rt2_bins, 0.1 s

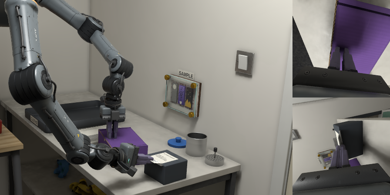R 461 -263 84, 90 35 -26, -24 -9 -97, 0. L 376 -12 91, 0 0 -100, 100 8 0, 12. Base. Camera 68 -1558 654, 27 93 -25, 96 -26 5

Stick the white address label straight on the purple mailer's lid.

0 128 128 128 128 128 128 255 128 128 128 128 128 128 221 128 128 128
